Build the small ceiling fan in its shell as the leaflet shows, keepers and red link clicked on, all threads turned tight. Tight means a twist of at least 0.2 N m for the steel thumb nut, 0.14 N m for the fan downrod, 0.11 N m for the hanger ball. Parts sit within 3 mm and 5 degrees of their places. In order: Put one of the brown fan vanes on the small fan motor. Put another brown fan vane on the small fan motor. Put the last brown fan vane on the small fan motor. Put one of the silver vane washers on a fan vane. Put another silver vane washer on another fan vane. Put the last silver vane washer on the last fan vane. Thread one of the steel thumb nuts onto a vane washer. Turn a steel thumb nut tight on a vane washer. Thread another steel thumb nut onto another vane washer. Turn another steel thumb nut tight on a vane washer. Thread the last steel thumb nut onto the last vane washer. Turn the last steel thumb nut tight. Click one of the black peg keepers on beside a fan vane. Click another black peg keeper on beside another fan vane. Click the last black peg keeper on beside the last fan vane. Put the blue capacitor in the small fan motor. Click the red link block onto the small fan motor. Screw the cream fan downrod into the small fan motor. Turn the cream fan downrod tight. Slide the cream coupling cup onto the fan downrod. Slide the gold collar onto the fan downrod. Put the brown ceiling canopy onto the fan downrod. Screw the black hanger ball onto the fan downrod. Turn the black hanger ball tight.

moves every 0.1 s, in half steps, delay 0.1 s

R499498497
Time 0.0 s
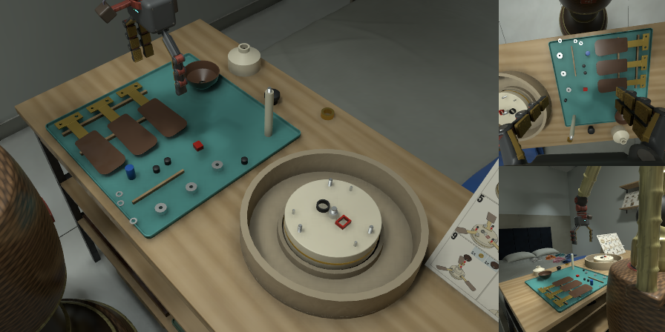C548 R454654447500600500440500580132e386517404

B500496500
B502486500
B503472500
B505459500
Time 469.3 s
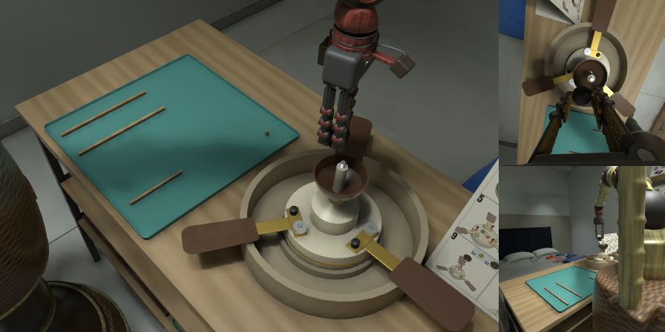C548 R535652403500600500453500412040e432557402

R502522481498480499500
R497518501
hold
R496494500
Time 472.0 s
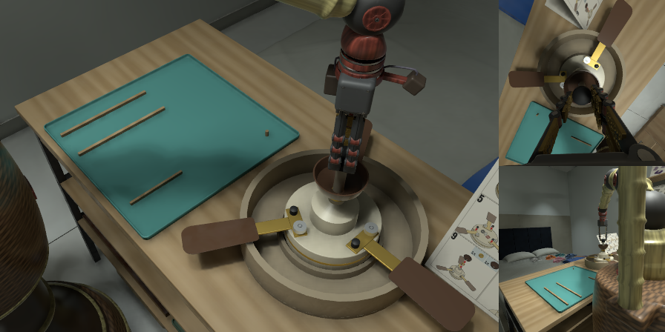C548 R537657397500600500472500404040e434560399

R497498501500622500500
R496498498502624501500
R496498498501624498500
R496498500501626498500
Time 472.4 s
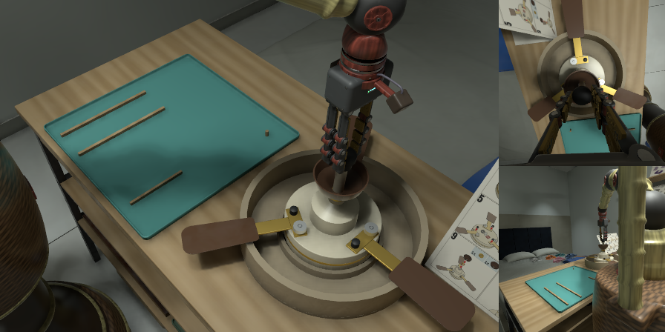C548 R537658397500600500413500450040e435561399

R496498500500626500500
R496498498502624501500
R496498498501624498500
R496498500500624500500
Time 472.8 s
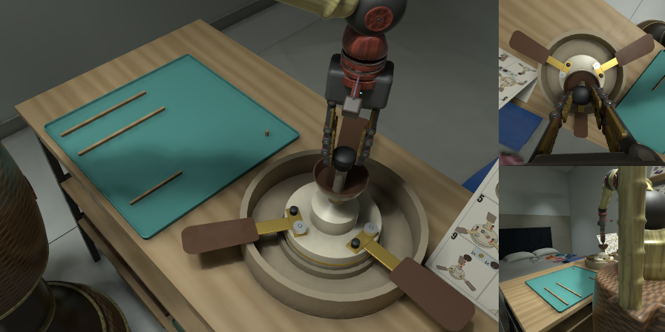C548 R537658397500600500407500536040e435561399

R496498500500624500500
R496498500500624500500
R496498500500624500500
R496498500500624500500
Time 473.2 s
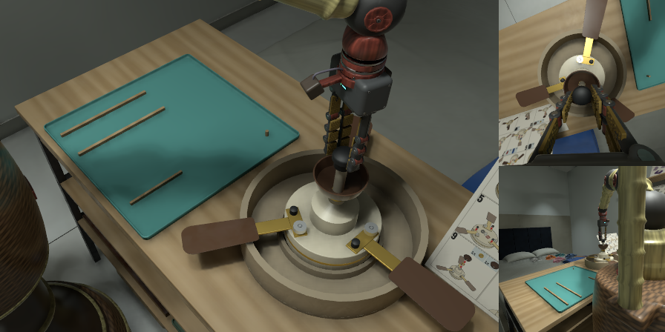C548 R537658397500600500469500595040e435561399

R496498500500624500500
R496498500501624498500
R496498500501624498500
R496498500500624500500
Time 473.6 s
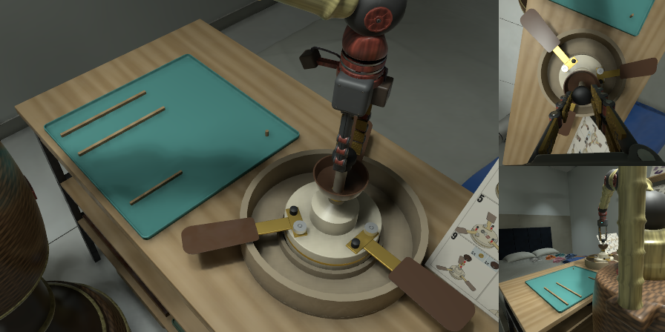C548 R537658397500600500554500584040e435561399

R496498500502624501500
R496498500501624498500
R496498500501624498500
R497498501501624498500
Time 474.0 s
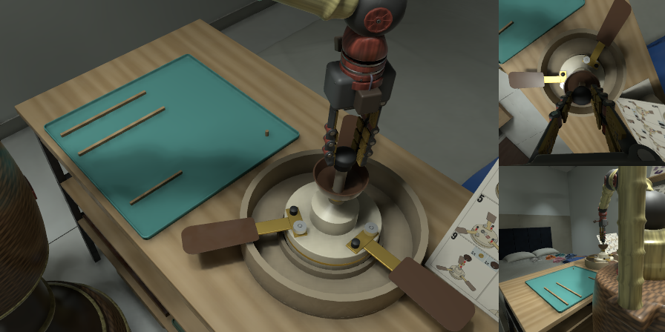C548 R537658397500600500599500511040e435561399

R497498501501624498500
R497498501501624498500
R497498501501624498500
R497498501500616500500
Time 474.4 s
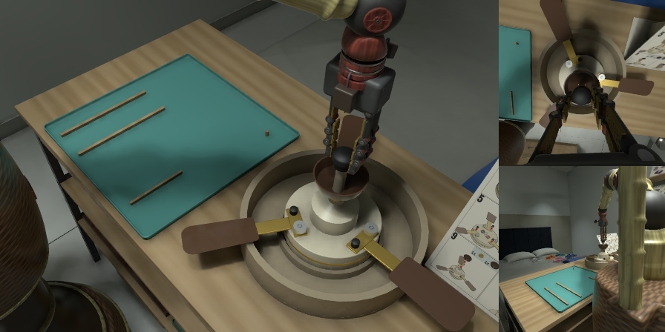C548 R537658397500600500571500430040e435561399

R496498500500574500500
hold
hold
R497498501500500500500
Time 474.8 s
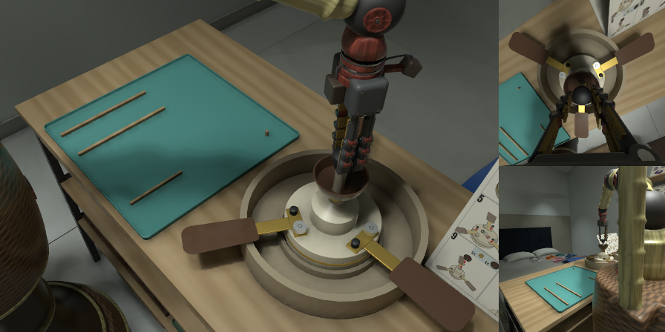C548 R537658397500600500524500403040e435561399

hold
hold
R496498500500500500510
R496498500500500500509
hold
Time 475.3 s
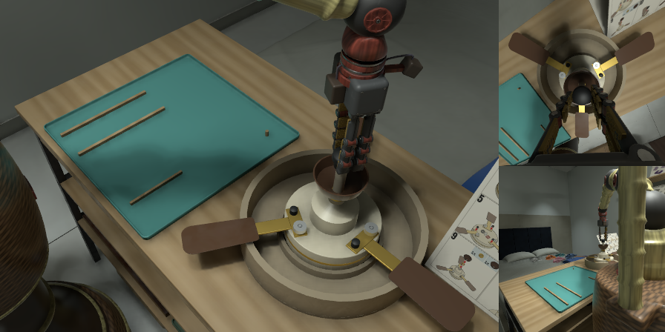C548 R537658397500600500524500403040e435561399

hold
hold
hold
R496494500501490498500
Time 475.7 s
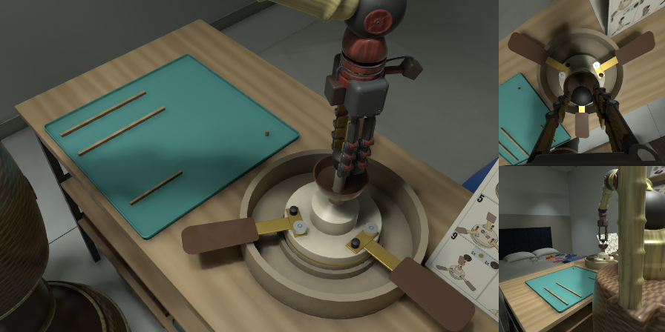C548 R537658397499600500524500403049e435561399

R497494501501450498500
R498494499498406499500
R497496501498382499500
R496496500500376500500
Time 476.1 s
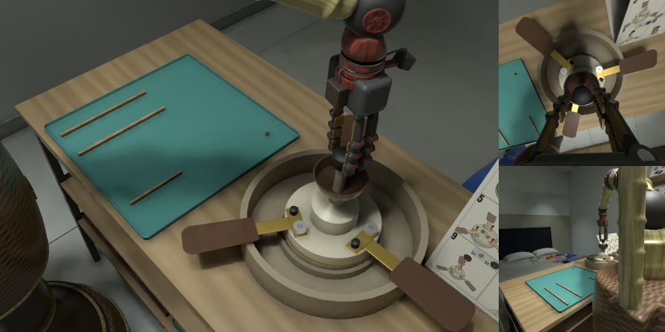C548 R537658397500600500554500416049e435561399

R496496500500376500500
R496494498500376500500
R496496500500376500500
R497496501500376500500
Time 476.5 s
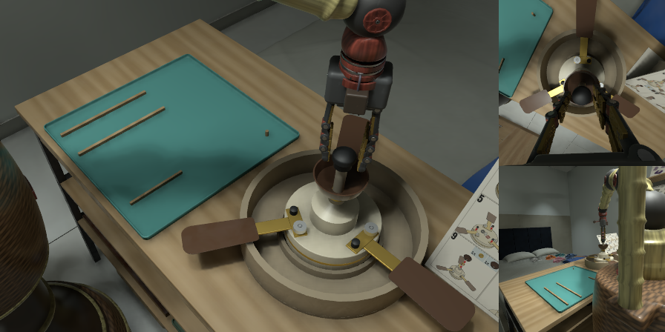C548 R537658397500600500599500489049e435561399

R497496501500376500500
R496496500500376500500
R496496500501376498500
R496496500501376498500
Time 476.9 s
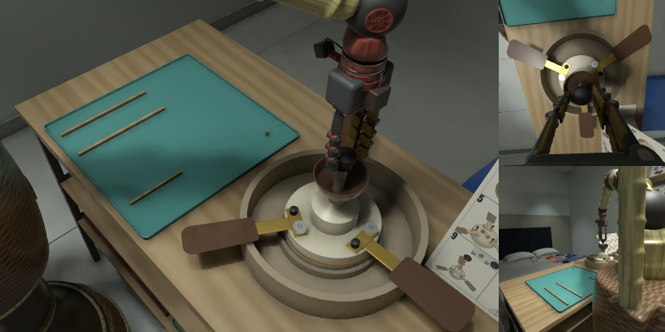C548 R537658397499600500571500570049e435561399

R496494498498376499500
R496496498498376499500
R497496501500378500500
R497496501500378500500
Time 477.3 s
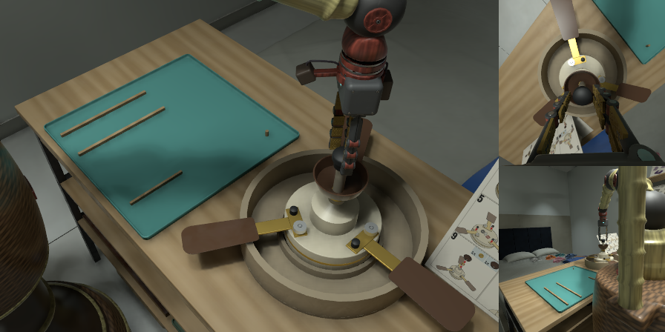C548 R537658397500600500490500600049e435561399

R497496501498376499500
R496496500499376497500
R495496502500376500500
R496494500500376500500
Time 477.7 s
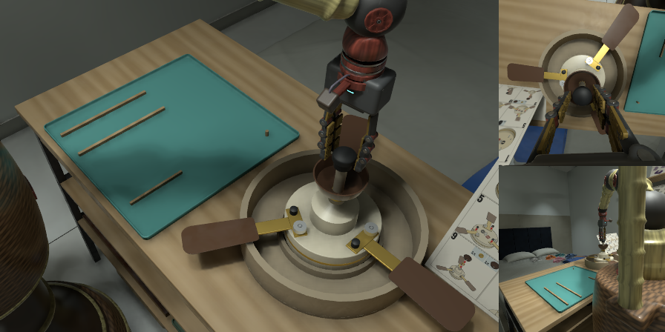C548 R537658397500600500417500556049e435561399

R497496501500376500500
R497496501500376500500
R496496500500376500500
R496496500501376498500
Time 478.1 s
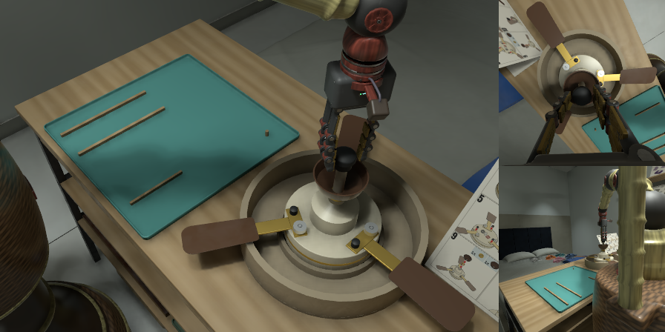C548 R537658397499600500404499471049e435561399

R496496500501376498500
R496496500499386497500
R497496501498426499500
R497496501500470500500
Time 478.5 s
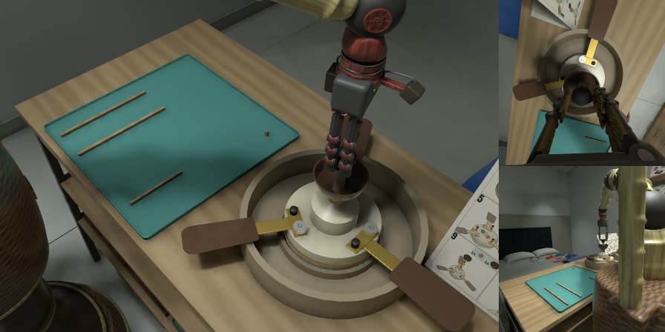C548 R537658397500600500460500408049e434561399

hold
hold
hold
hold
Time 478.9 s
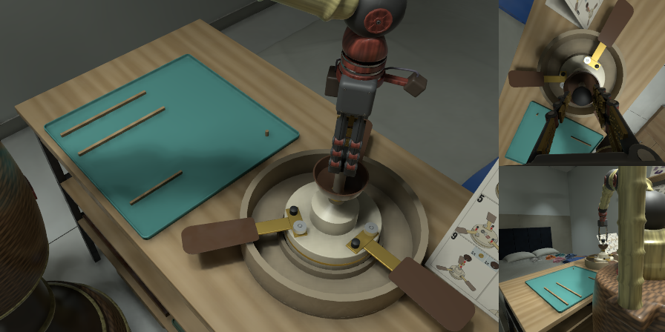C548 R537658397500600500473500404049e435561399

R496494500
R494494499
hold
R496496500
hold
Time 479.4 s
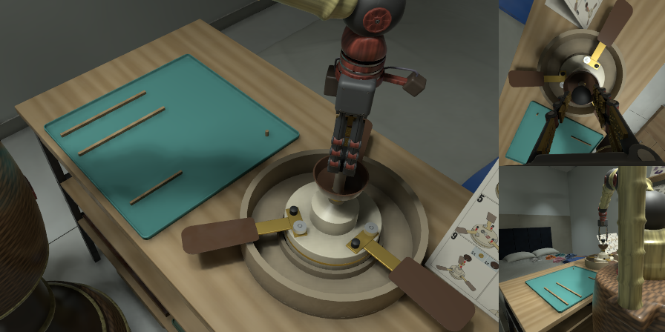C548 R537658397500600500472500404049e434560399

hold
R496496500500500500460
R496496500500500500460
R496496500500500500460
hold
R497496501500500500460
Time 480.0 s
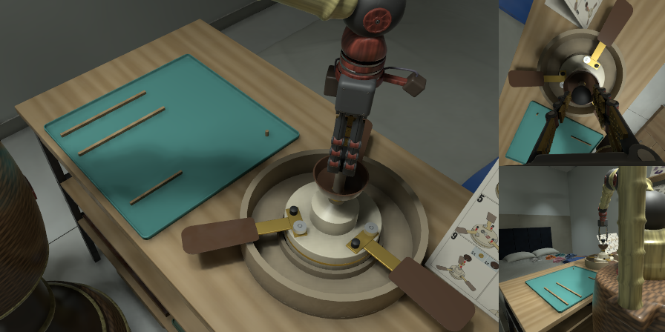C548 R537658397500600500472500404047e434561399

R496496500498500499460
hold
hold
R496496498500526500500
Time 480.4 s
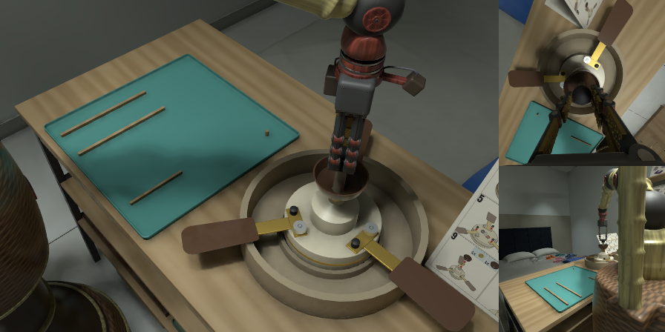C548 R537658397500600500472500404040e434560399

R496496498500574500500
R496496498500610500500
R496496498500622500500
R496496498500624500500
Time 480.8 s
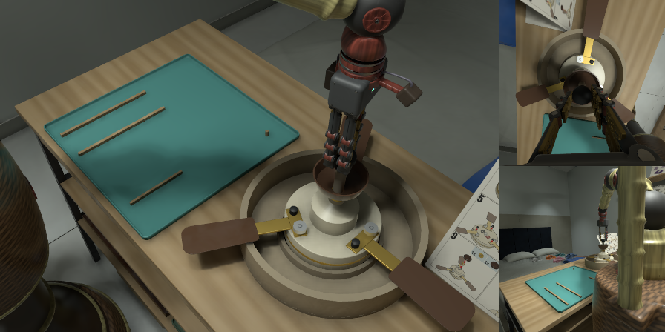C548 R537658397500600500434500425040e434560399

R496496498500624500500
R496496498500626500500
R496496498500626500500
R495496498500624500500
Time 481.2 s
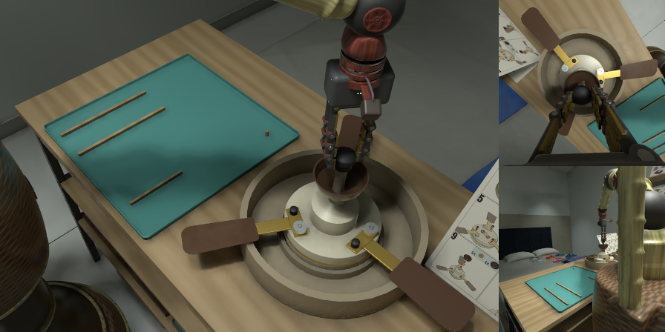C548 R537658397500600500400500503040e434561399

R495496498500624500500
R495496498500624500500
R495496498502626501500
R494496499502626501500
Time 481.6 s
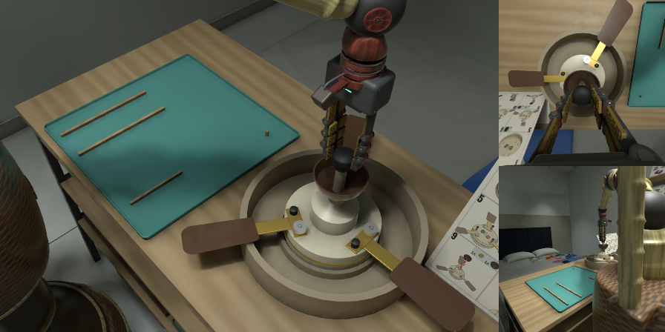C548 R537658397500600500439500579040e434561399

R494496499500624500500
R494496499502624501500
R494496499502624501500
R494496499502626501500
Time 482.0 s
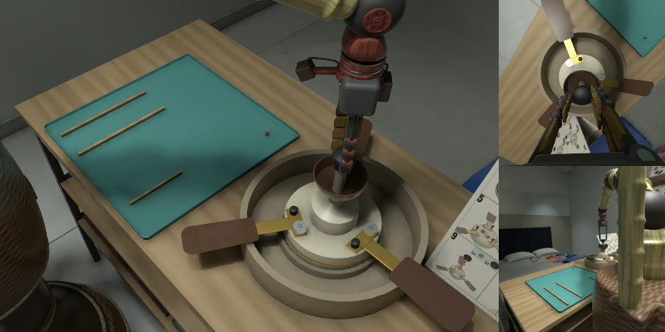C548 R537658397500600500523500597040e434560399

R493496501502626501500
R493496501502624501500
R493496501502624501500
R495496502500624500500
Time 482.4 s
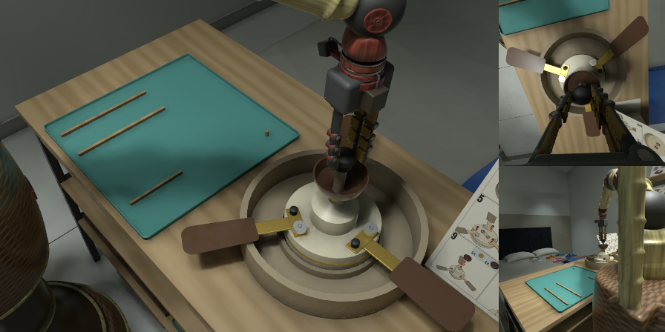C548 R537658397500600500590500544040e434560399

R495496502500626500500
R495496502501624498500
R496496500501624498500
R496496500500624500500
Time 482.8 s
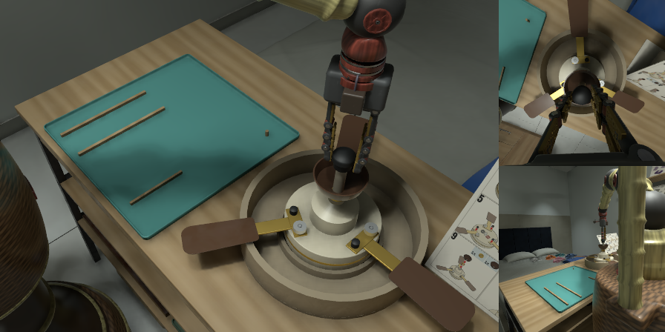C548 R537658397500600500591500457040e434560399

R497496501500624500500
R497496501500598500500
R497496501500550500500
hold
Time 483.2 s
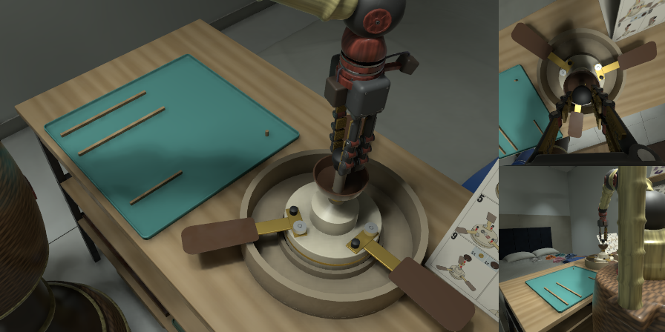C548 R537658397500600500530500405040e435561399

hold
R496496500501500498500
hold
R497496501500500500510
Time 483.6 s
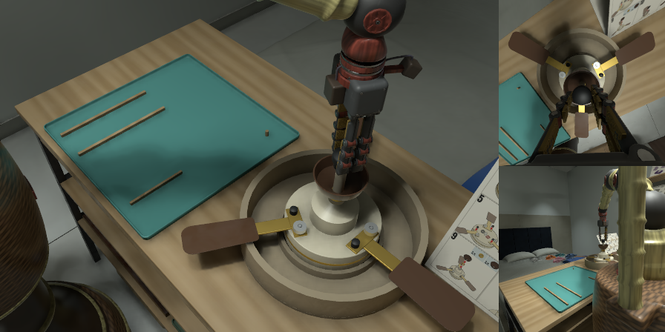C548 R537658397500600500524500403040e435561399

R497496501500500500509
hold
hold
hold
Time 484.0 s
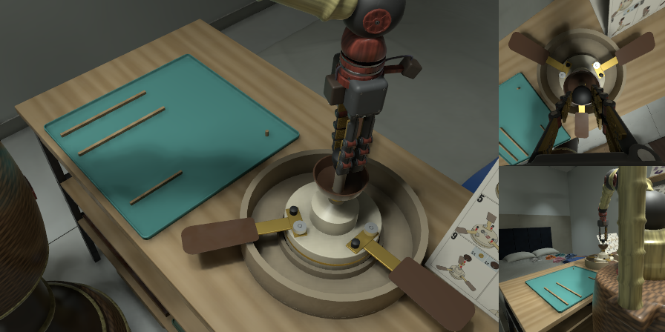C548 R537658397500600500524500403043e435561399

hold
R496494500500474500500
R496494500500426500500
R496496500498390499500
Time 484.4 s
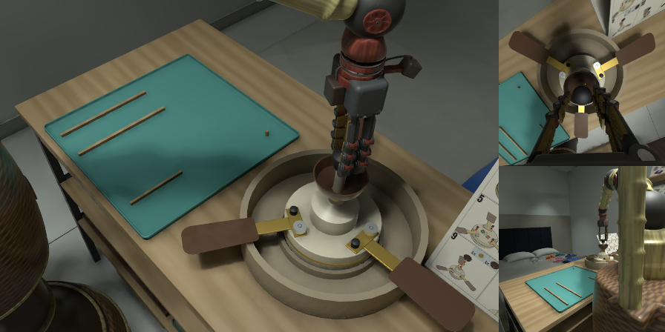C548 R537658397500600500530500405049e435561399

R496496500498378499500
R496496500500376500500
R496496500500376500500
R496496498500376500500
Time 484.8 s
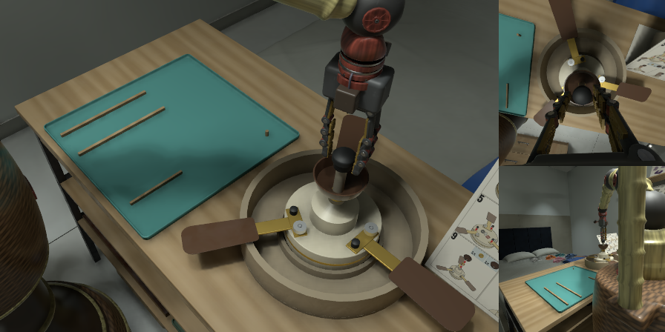C548 R537658397500600500591500458049e434560399

R497496501500376500500
R497496501500378500500
R496496500500378500500
R496494500501376498500
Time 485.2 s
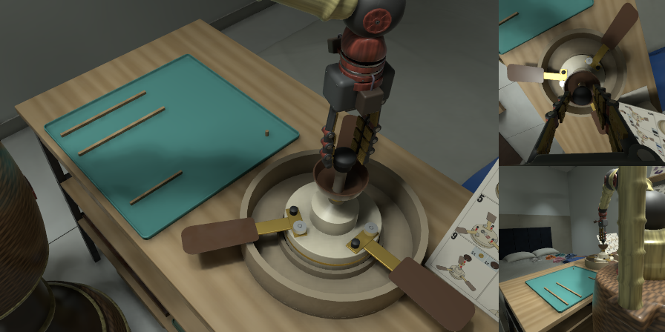C548 R537658397500600500590500543049e435561399

R496496500500376500500
R496496498500376500500
R498498499498376499500
R498496499499376497500
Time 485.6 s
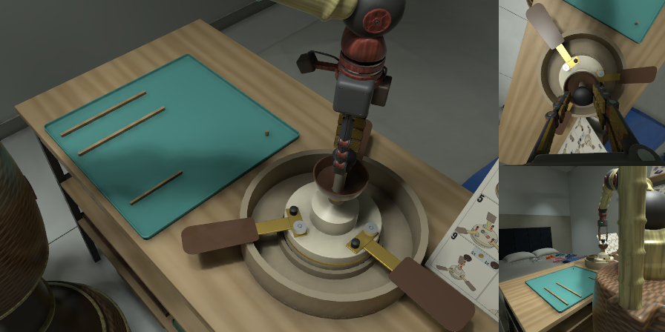C548 R537658397499600500524500597049e435561399

R495496502500376500500
R496494500500376500500
R497496501500376500500
R497496501498376499500
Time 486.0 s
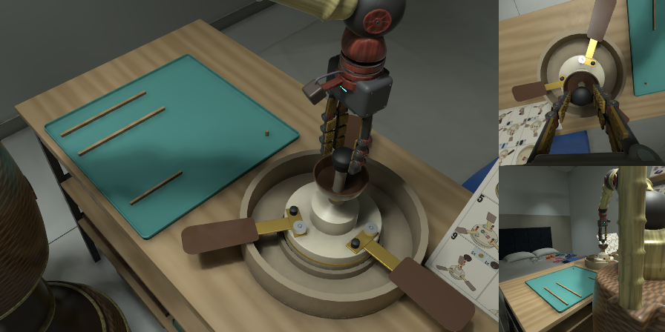C548 R537658397500600500440500580049e435561399

R496496500498376499500
R496494500500376500500
R496494500500378500500
R497496501501378498500
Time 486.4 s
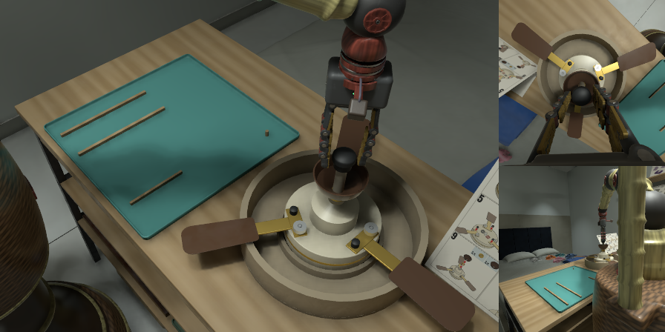C548 R537658397499600500400499503049e435561399

R497496501501376498500
R496496500500376500500
R496496500498376499500
R497496501500402500500
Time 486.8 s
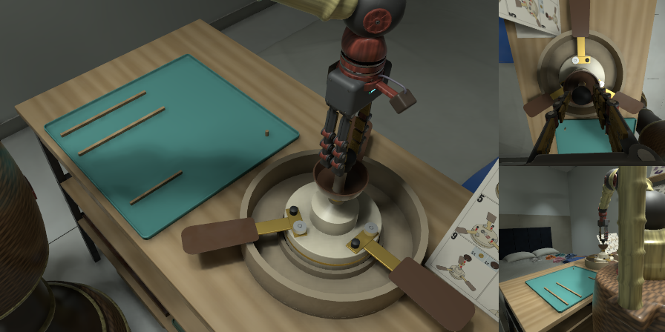C548 R537658397500600500434500425049e435561399

R497496501500450500500
R496496500
hold
R496494500501500498500
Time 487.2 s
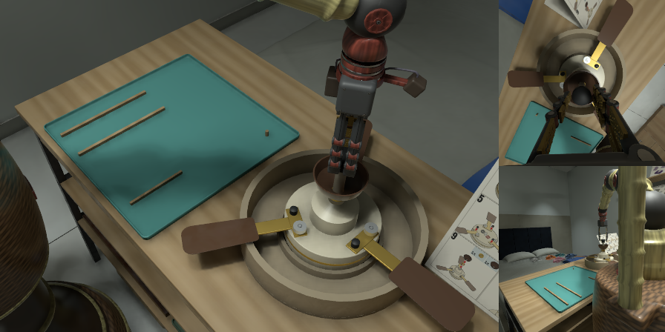C548 R537658397499600500473500404049e435561399

hold
hold
R497498501500500500460
R497498501500500500460
